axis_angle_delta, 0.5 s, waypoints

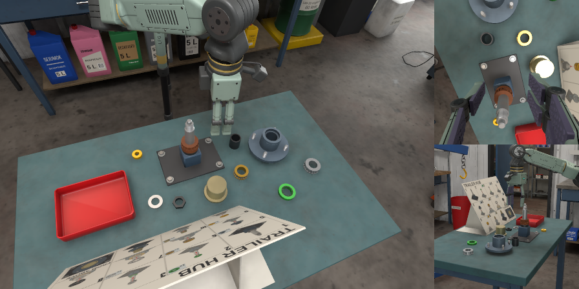R 713 6 193, -1 0 -100, 100 -2 -1, 60. Base. Camera 1107 -88 642, -57 14 -81, 15 99 7

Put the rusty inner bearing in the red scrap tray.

position: -0.9 -6.8 -0.9; rotation: -0.76 -0.65 -0.06 0.4
base: 0.0 0.0 0.0
